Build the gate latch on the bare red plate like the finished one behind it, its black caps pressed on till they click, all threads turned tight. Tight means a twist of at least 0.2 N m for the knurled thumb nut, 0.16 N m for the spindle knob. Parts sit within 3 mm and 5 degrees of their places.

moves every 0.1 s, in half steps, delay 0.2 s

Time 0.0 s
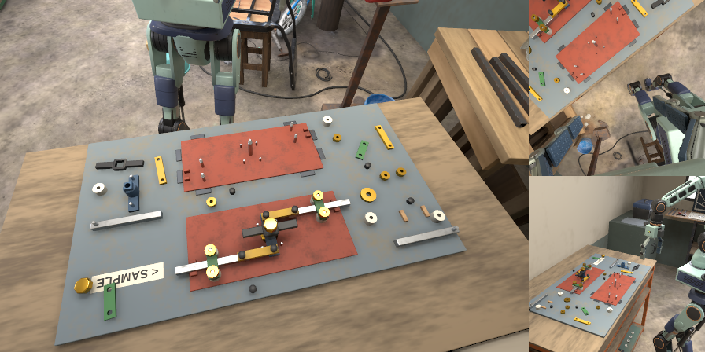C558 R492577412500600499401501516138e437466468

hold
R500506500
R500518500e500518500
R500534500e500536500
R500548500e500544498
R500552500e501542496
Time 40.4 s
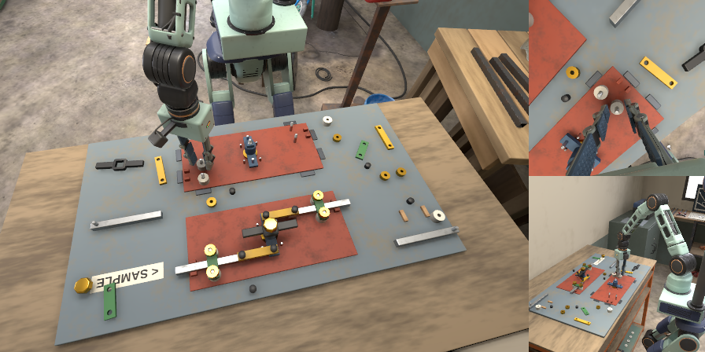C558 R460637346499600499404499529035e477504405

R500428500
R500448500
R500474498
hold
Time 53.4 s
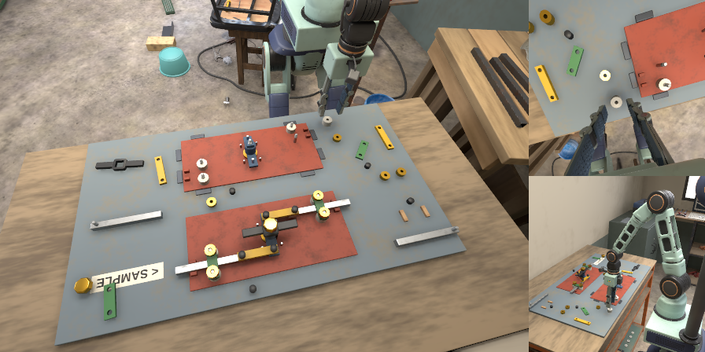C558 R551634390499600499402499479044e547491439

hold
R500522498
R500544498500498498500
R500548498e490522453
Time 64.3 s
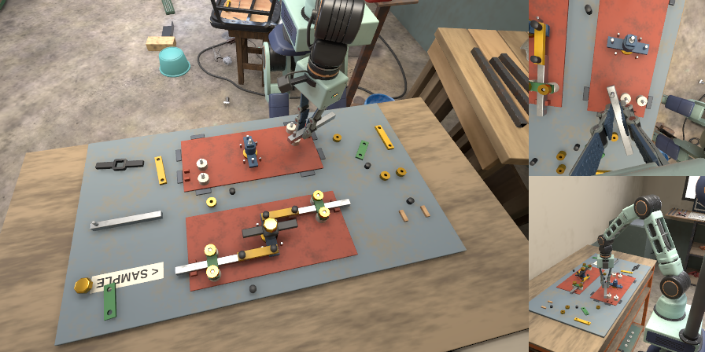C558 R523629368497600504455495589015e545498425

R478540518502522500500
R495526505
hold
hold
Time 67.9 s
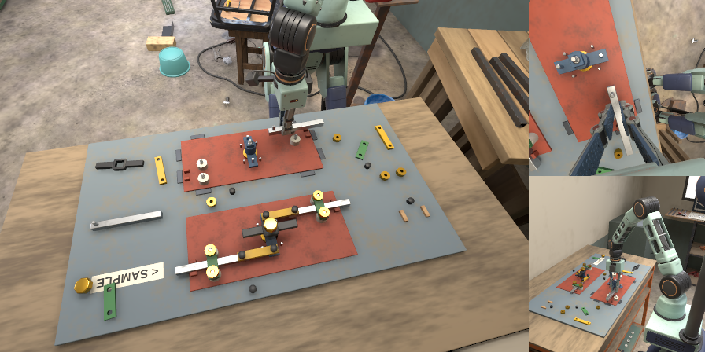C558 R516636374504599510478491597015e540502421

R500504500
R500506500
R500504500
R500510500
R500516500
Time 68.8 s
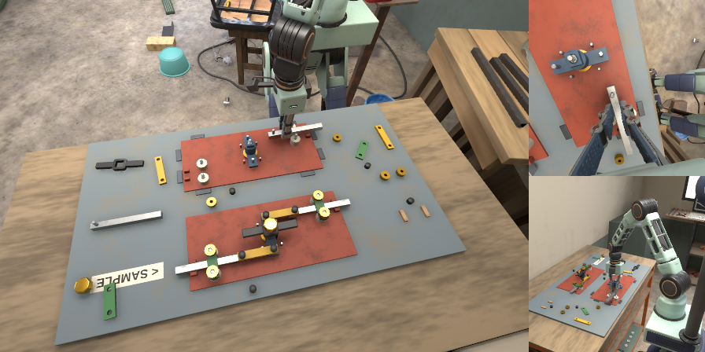C558 R516641373504599510478491597015e540505417

R500498500
hold
hold
hold
R500500500500500500510
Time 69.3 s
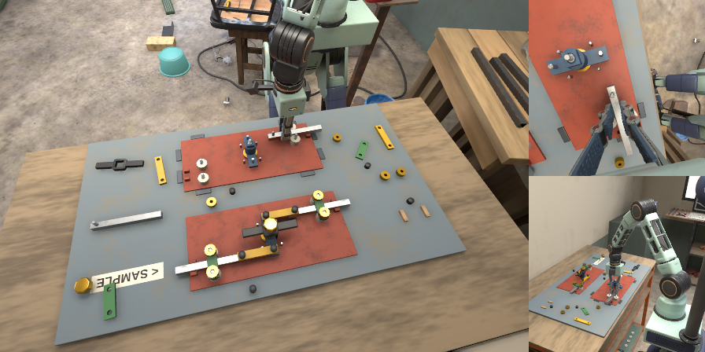C558 R516642373504599510478491597015e540505417

R500500500500500500506
hold
hold
hold
hold
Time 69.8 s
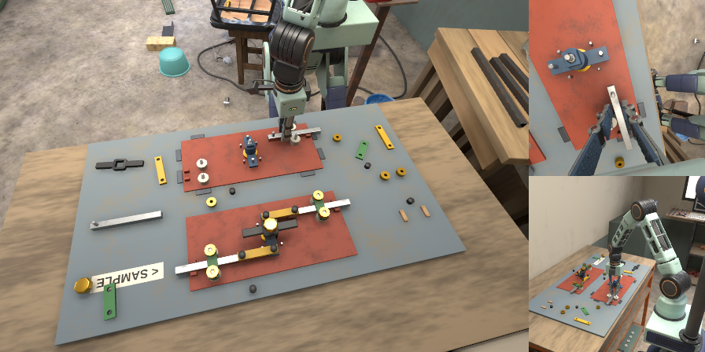C558 R516642373504599510478491597022e540505417

R500476500
R500452500
R500430500
R500422500
R500430500
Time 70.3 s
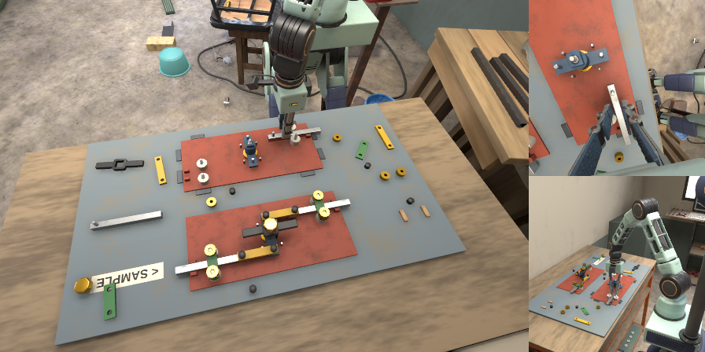C558 R516635374504599510478491597022e541501422

R500450500
R500476500
hold
hold
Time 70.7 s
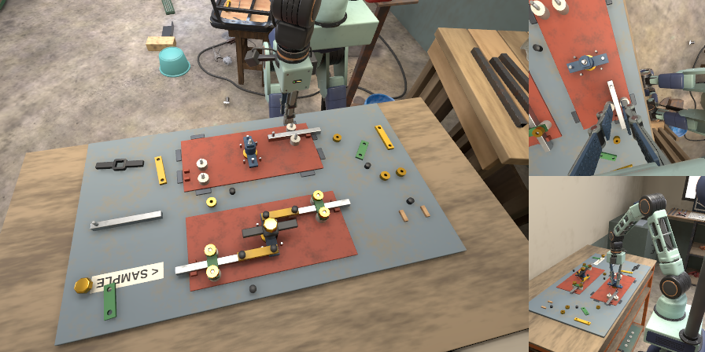C558 R516621373504599509478492597022e543496429

hold
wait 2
B500499500
B500495500
B500491500
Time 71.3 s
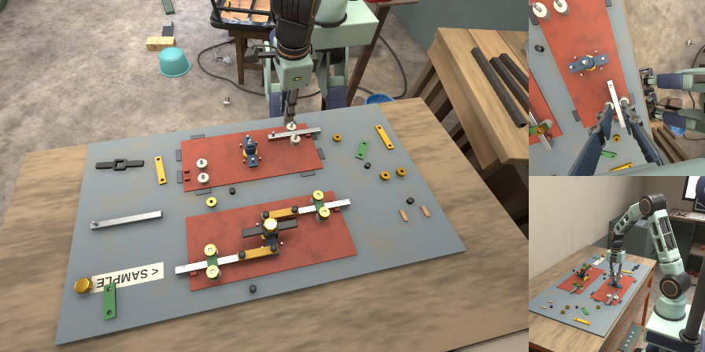C558 R516621374504599510478491597022e542497429

B500487500
B500484500
B500481500
B500477500
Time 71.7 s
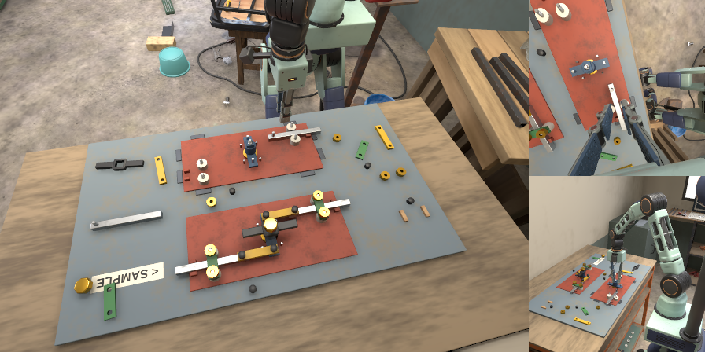C558 R512621373504599510478491597022e537497428

B500474500
B500471500
B500469499
B500467499
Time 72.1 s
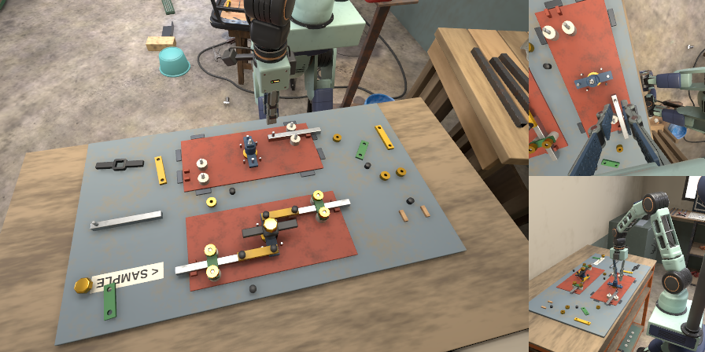C558 R502621370504599510478491597022e527497425

B500465500
B500464500
B500463500
B500461500
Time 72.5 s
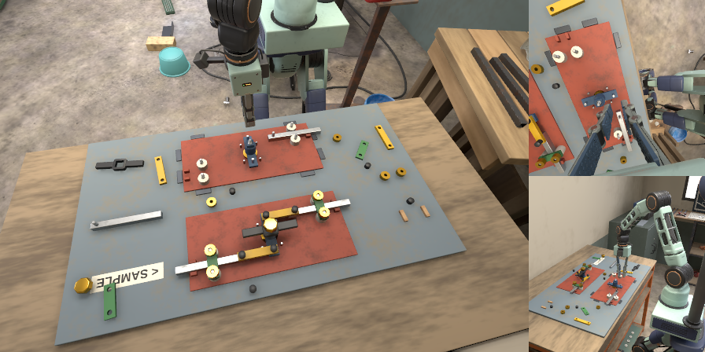C558 R488621367504599510478491597022e512497422

B500460500
B500461500
B500462500
B500462499
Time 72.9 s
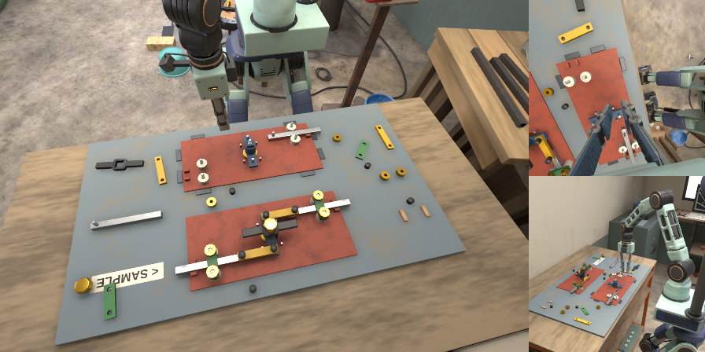C558 R471621364504599510478491597022e495497418

B500462499
B500465500
B500466500
B500468500
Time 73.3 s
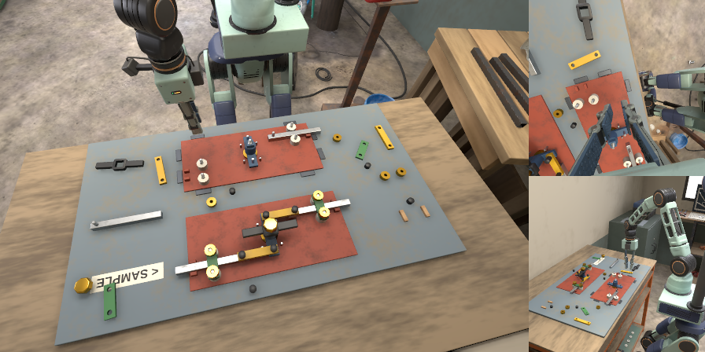C558 R455621360504599510479491597022e480497415

B500470500
B500473500
B500476500
B500479500
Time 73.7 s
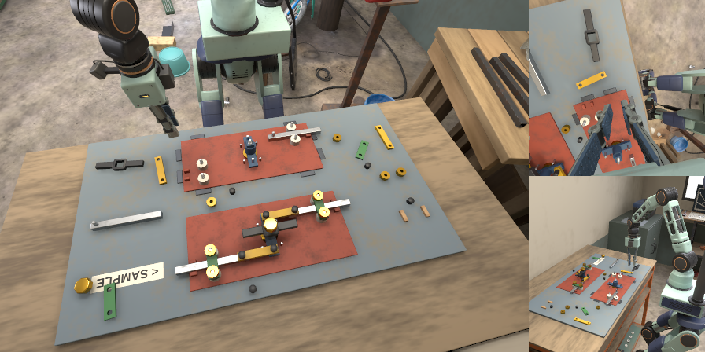C558 R442621358504599510478491597022e467497412

B500482500
B500486500
B500489500
B500493500
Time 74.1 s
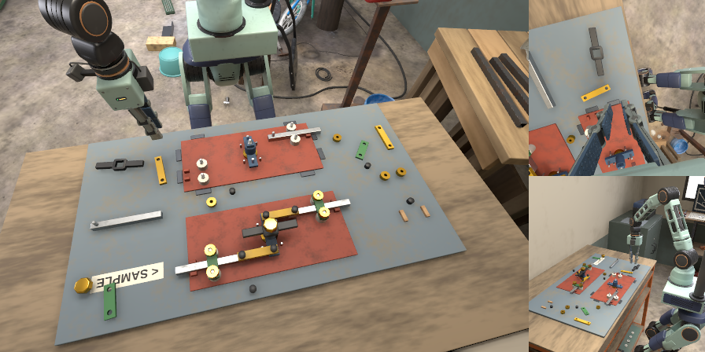C558 R433621356504599510478491597022e459497411

hold
hold
R497488487
R488478467498500502505
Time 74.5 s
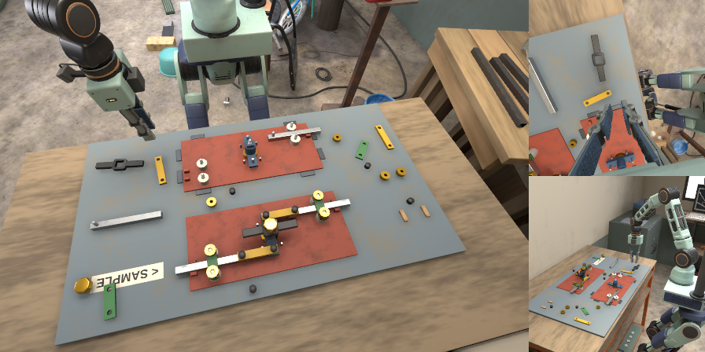C558 R431621355504599510478491597022e457497410

R477486436496500501500
R468502410493500503509
R463518394493500503500
R464526390493500503500
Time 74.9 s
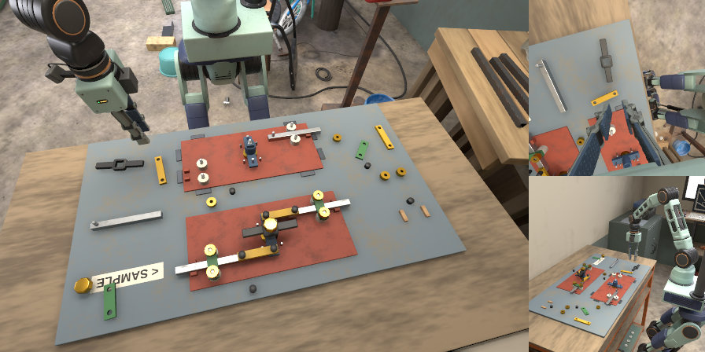C558 R427618345503600508479493597028e456501404

R462532390491500502500
R463538394491498502500
R465540401491500504500
R469544412493500505500
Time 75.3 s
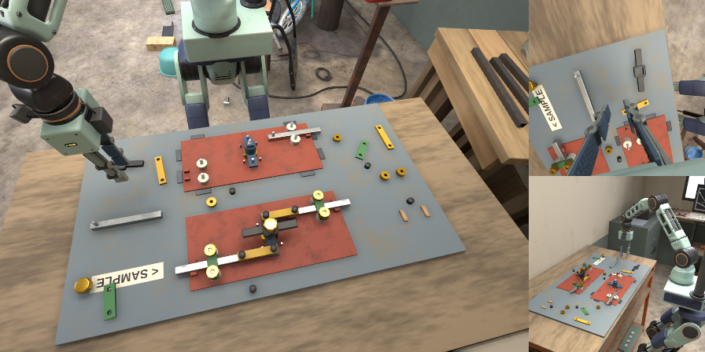C558 R418625319501600503478497597031e451515388

R480540441493500503500
R488532469
R495516487
R499506496
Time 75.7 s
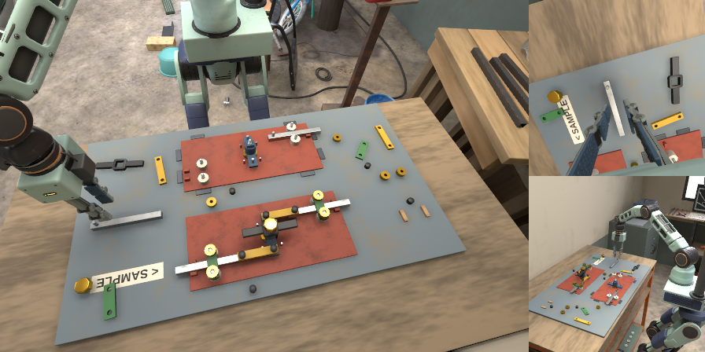C558 R414633306500600500478500598031e447528379

hold
hold
hold
R499524496
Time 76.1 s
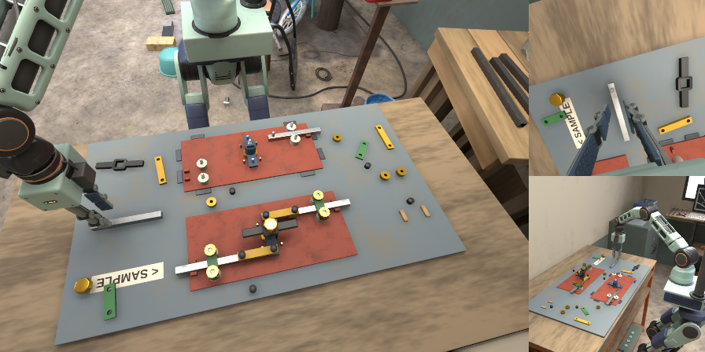C558 R413634305499600499478500598031e447529379

R497548493
R497550495500498500503
R498536500
R500518500
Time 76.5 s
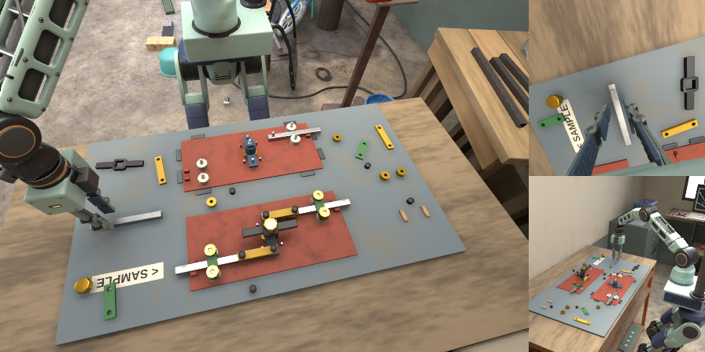C558 R413641305499600500478500598031e446533377

R500508500
hold
R500500500500500500472
hold
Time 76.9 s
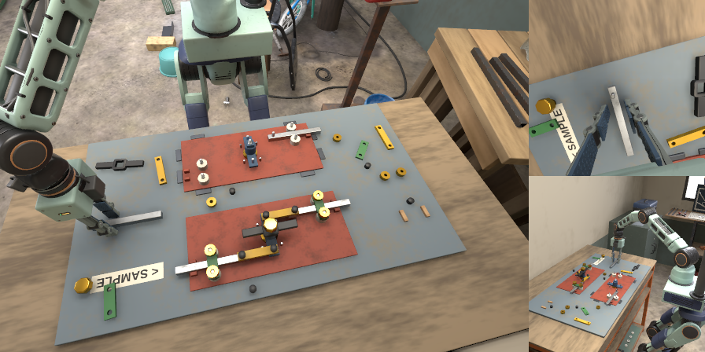C558 R413644304499600499477501597034e446534376

hold
hold
hold
hold
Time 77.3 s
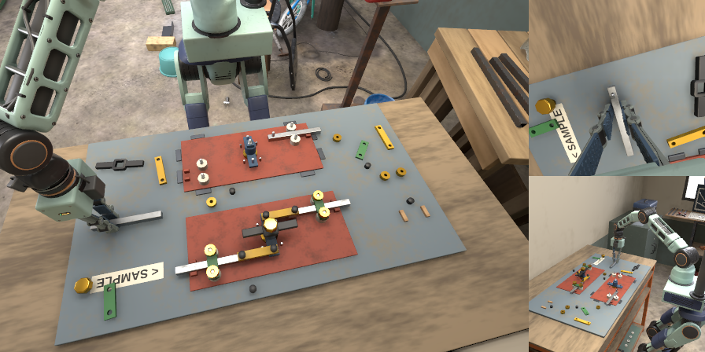C558 R413644304499600499477501597016e446534376

hold
hold
R507480506500490500500
R518458512500474500500
R538446524498444500500
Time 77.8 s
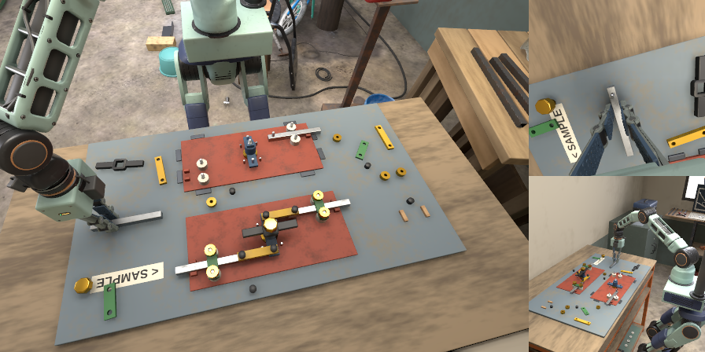C558 R413644305499600499477500597015e446533377

R554450536500416500500
R563458542502402500500
R565466542502398498500
R562476544502398498500
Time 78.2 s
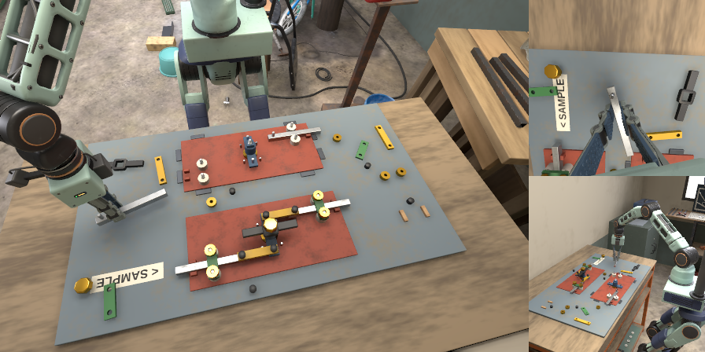C558 R422634310498600498434500575015e449519385

R562480544502400498500
R562482544502400498500
R562486544502400498500
R563488542502400498500
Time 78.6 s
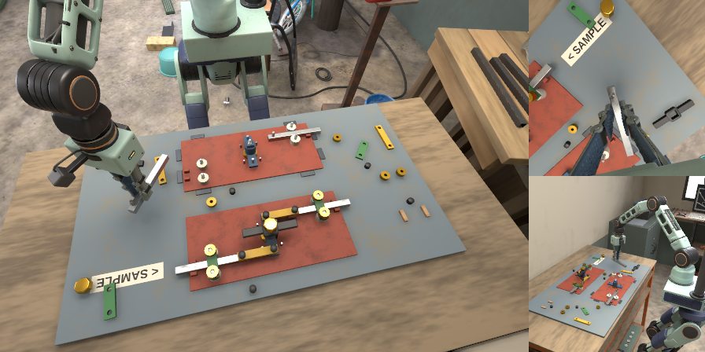C558 R436629320499600498400499509015e450510394

R563490542502400500500
R563494542502398500500
R564498544502398500500
R562502544502400500500
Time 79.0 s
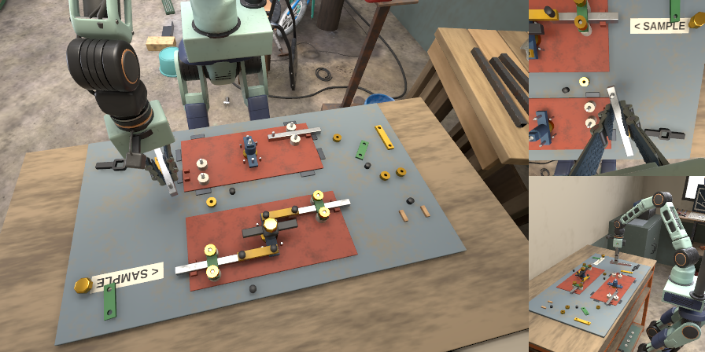C558 R450627329499600498422498438015e450504401

R563506542502402500500e491490514
R560518543502402498500e489498506
R555530538502410498500e493506496
R535538526502442500500e497512485
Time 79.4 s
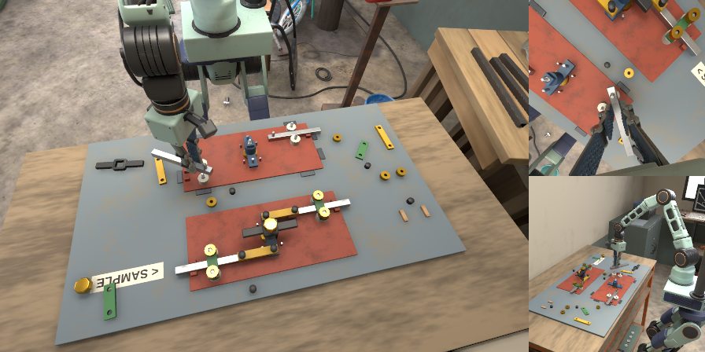C558 R463629338499600498486498401015e449502404

R516538512500474500500
R504524503
hold
hold
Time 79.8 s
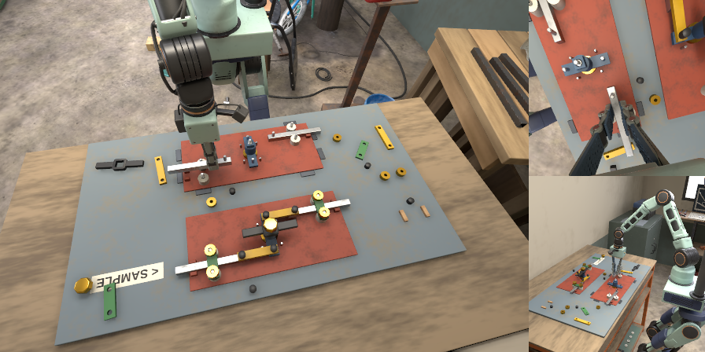C558 R470637342500600499523499403015e448504401

hold
R500498500500500502500
hold
hold
hold
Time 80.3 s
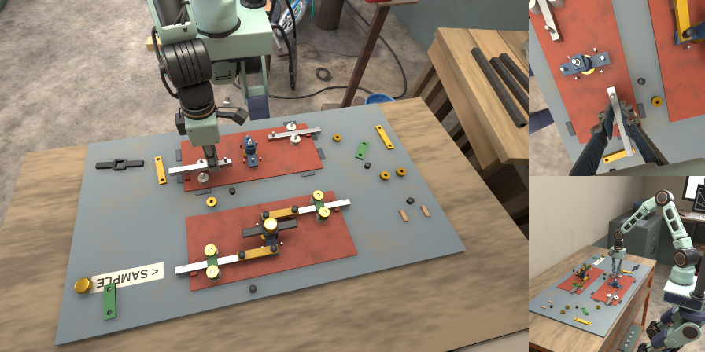C558 R470637342500600499522499403015e449504401

hold
R500500500
R500504498
R500504498
R500504500
R500508500
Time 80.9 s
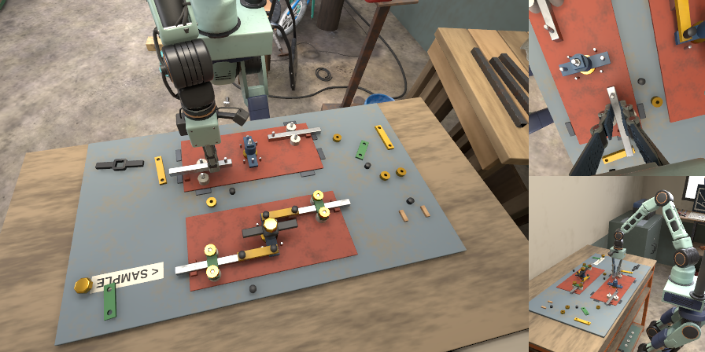C558 R470638342500600499522499403015e449505400

R500516500
R500520500
R500518502
R500510500
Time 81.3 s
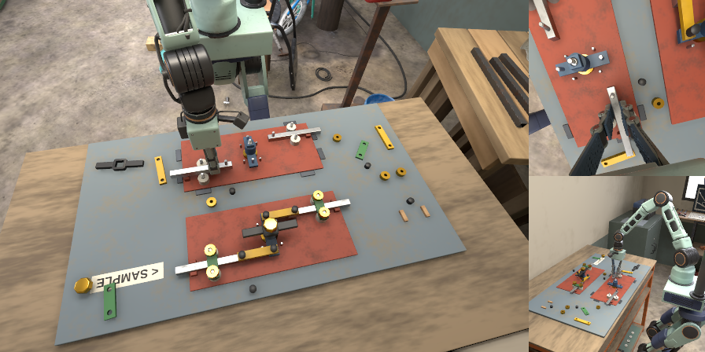C558 R470641342500600499522499402015e449506398

hold
R500498500
hold
R500500500500500500510
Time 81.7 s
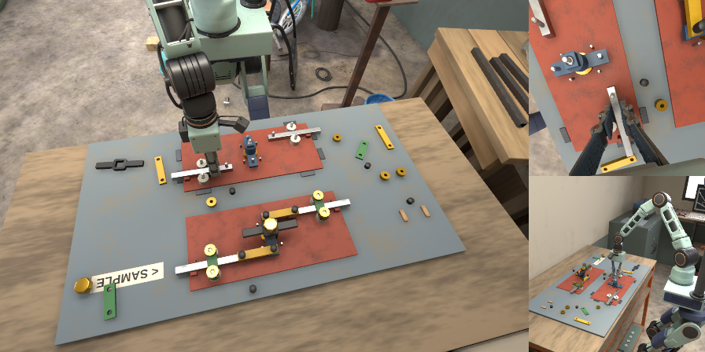C558 R470643342500600499522499402015e449507397

R500500500500500500506
hold
hold
hold
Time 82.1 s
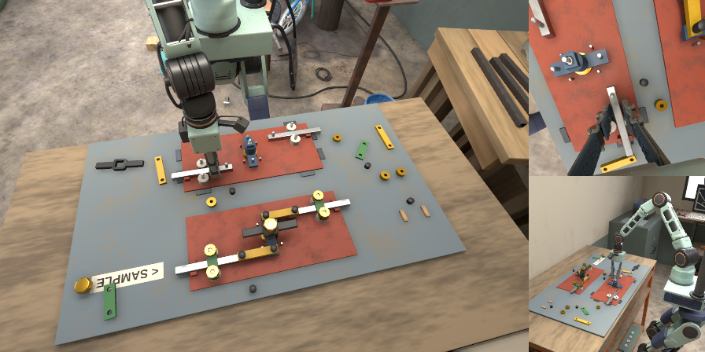C558 R470643342500600499522499402022e449507397

hold
R500476500
R498454500500502500500
R484442501500518500503
R465444501500540500508
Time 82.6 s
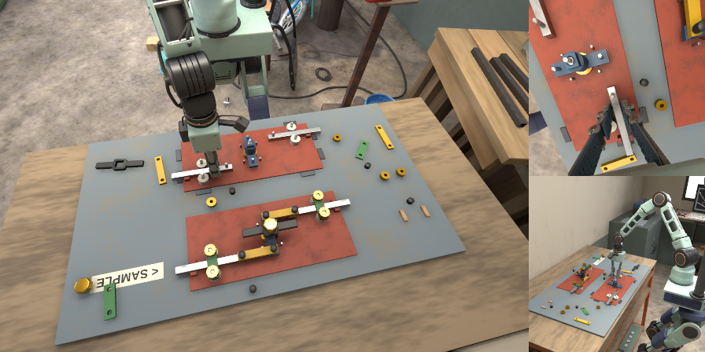C558 R470640342500600499522499402022e449505400

R438458501500568500500
R418478501500590500505
R406496501500602500500
R408504501500602500500
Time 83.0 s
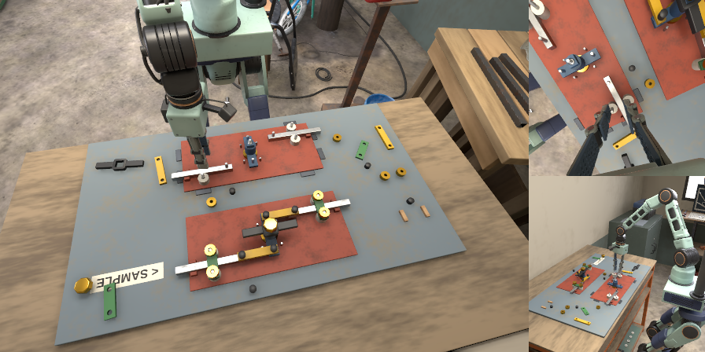C558 R460629343500600498484498401031e448500407

R408510501500602500500
R412518500500596500500
R436526501500570500500
R465528501500540500500
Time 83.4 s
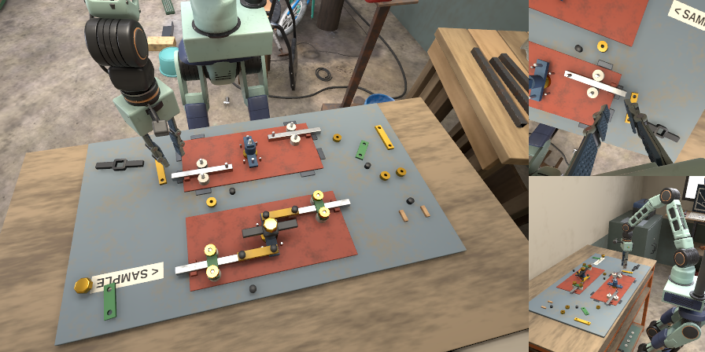C558 R440631343500600499420499440035e446501407

R485518501500518502500
hold
R500500500
hold
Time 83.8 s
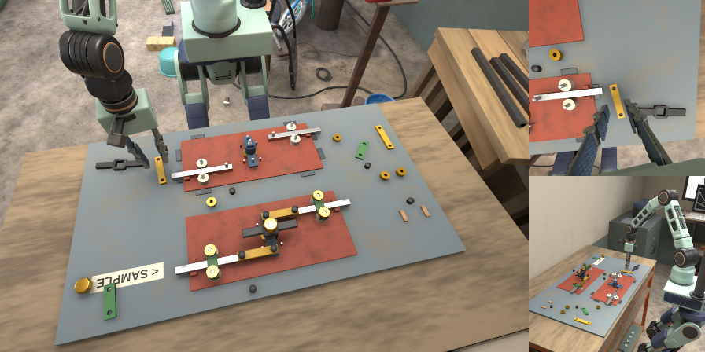C558 R433635343500600499407499465035e445502404

hold
hold
R500524500502500498500
R498548500
R498550500
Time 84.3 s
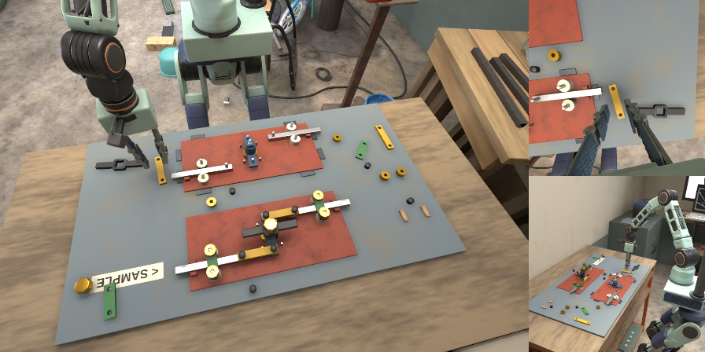C558 R433636343499600499407499464035e444503403

R500534500
R502518502
R500506500
hold
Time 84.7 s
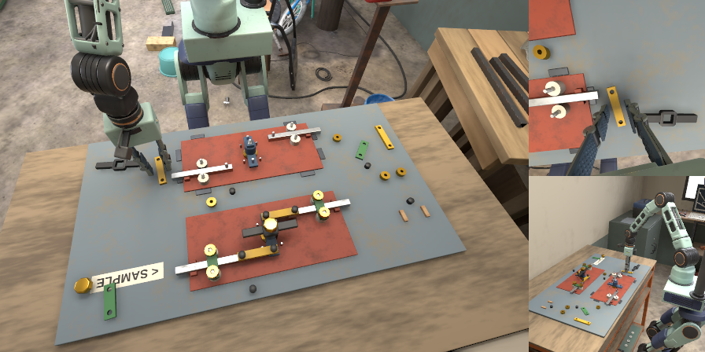C558 R432645343500600500407500464035e443508398

R500500500500500500473
hold
hold
hold
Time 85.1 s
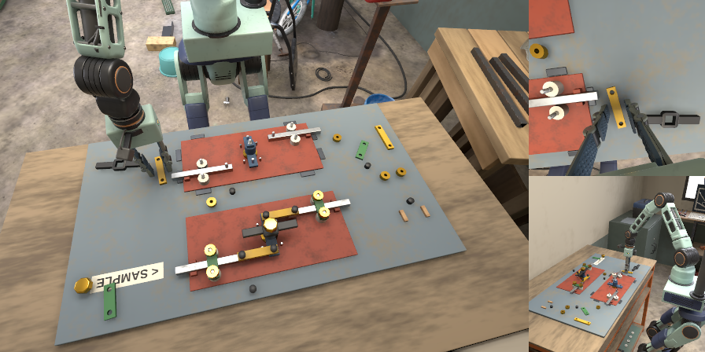C558 R432645343500600500407500464031e443508398

hold
hold
hold
hold
